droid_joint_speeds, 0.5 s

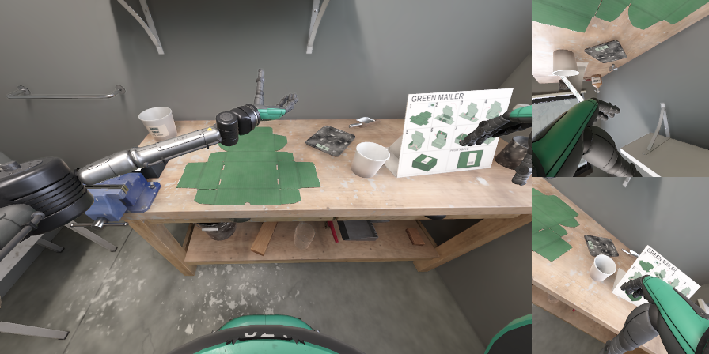R joints 5 57 40 118 67 -102 6, 381 -459 274, 0 0 -100, 100 0 0, 96, tips 15 -12 123, 21 106 124, 4 106 125, -13 107 122, -28 104 102. L joints 74 31 -80 89 -25 -16 -52, 666 -31 313, 77 -29 57, -23 70 67, 96, tips 15 12 123, 21 -106 124, 4 -106 125, -13 -107 122, -28 -104 102. Torso joints 326. Base. Head 0 43. Camera 105 -1 504, 70 0 -72, 0 -100 0

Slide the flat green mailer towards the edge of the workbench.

[0.00, 0.00, 0.00, 0.00, 0.00, 0.00, 0.00, 0.00, 0.000, 0.000, 0.000, 0.000, 0.000, 0.000, 0.000, 0.000, 0.000, 0.000, 0.000, 0.000, 0.000, 0.000, 0.000, -0.29, -0.03, 0.56, -0.34, 0.89, -1.03, 1.13, 0.00, 0.000, 0.000, 0.000, 0.000, 0.000, 0.000, 0.000, 0.000, 0.000, 0.000, 0.000, 0.000, 0.000, 0.000, 0.000, -0.001, 0.000, 0.000, 0.000, 0.00, 0.00]
